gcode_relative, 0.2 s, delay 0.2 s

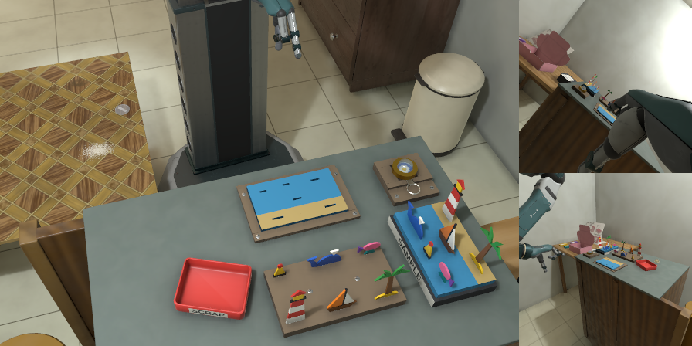R 344 26 1023, 47 5 -88, 88 -1 47, 72, tips 15 -12 123, 16 105 124, 6 44 74. Base. Camera 1187 -341 1717, -60 22 -77, 34 94 0

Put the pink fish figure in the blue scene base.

G91 G1 X0.0 Y0.0 Z0.0 A0.0 B0.0 C0.0 S71.6
M100 (base) 9.5 0.0 0.0
